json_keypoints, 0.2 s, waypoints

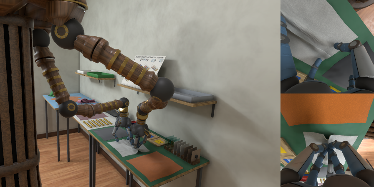R 592 -115 46, 3 20 -98, -61 78 15, 0, tips 0 -8 179, 15 3 177, 2 7 180, -10 1 178. L 608 69 23, 0 -2 -100, -99 17 0, 68, tips 0 44 179, 146 0 157, 0 -44 179, -146 0 157. Base. Camera -209 -1042 627, 65 74 -17, 76 -65 5
{"right": {"points": [588.2, -139.8, 163.1, 597.7, -123.0, 44.2, 585.4, -107.5, 47.1], "thumb": [0.0, -7.6, 179.0], "index": [14.7, 3.3, 177.1], "middle": [2.0, 7.2, 179.6], "ring": [-9.8, 1.4, 178.3]}, "left": {"points": [608.3, 70.9, 143.3, 564.7, 75.9, 23.3, 651.4, 61.4, 23.3], "thumb": [0.0, 43.7, 178.7], "index": [145.8, -0.2, 157.4], "middle": [0.1, -43.8, 178.6], "ring": [-145.6, 0.0, 157.5]}, "base": [0.0, 0.0, 0.000]}

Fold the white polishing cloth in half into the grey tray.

{"right": {"points": [588.1, -139.8, 163.1, 597.6, -123.1, 44.3, 585.4, -107.5, 47.2], "thumb": [0.0, 17.5, 161.5], "index": [-16.6, -0.1, 155.4], "middle": [0.2, -28.4, 150.6], "ring": [24.2, 0.0, 153.0]}, "left": {"points": [608.1, 71.0, 140.5, 564.4, 76.0, 20.5, 651.2, 61.4, 20.5], "thumb": [0.0, 43.8, 178.7], "index": [146.2, -0.2, 157.6], "middle": [0.1, -43.9, 178.5], "ring": [-145.0, 0.0, 157.5]}, "base": [0.1, 0.1, 0.000]}
